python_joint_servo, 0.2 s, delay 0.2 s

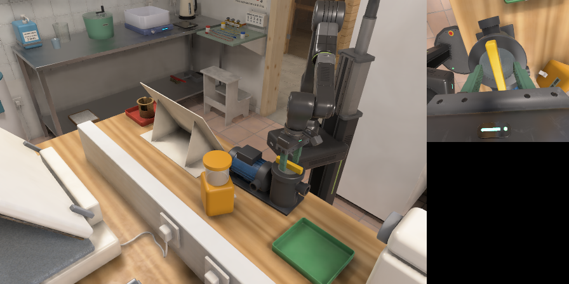R joints -56 24 89 0 67 129, 363 331 176, 0 0 -100, 96 29 0, 55. Torso joints 472. Base. Camera 918 1028 854, -30 -76 -57, -93 37 0
arm.servo_j([-0.974, 0.421, 1.547, 0.001, 1.175, 2.253])
arm.gripper.move(0.055)
torso.move(0.472)
base.move(0.000, 0.000, 0.000)

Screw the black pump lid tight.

arm.servo_j([-0.904, 0.313, 1.529, 0.102, 1.211, 2.182])
